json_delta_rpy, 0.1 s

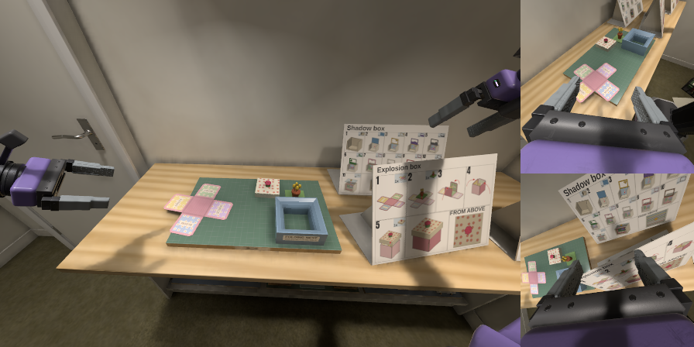R 446 -570 374, 52 1 -86, -30 -93 -19, 94. L 518 288 261, 28 -82 -51, -96 -22 -17, 94. Base. Camera 136 -17 538, 78 -16 -61, -20 -98 0

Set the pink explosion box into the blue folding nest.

{"base": {"forward": 10.5, "left": -0.2, "turn_left": -2.5}}
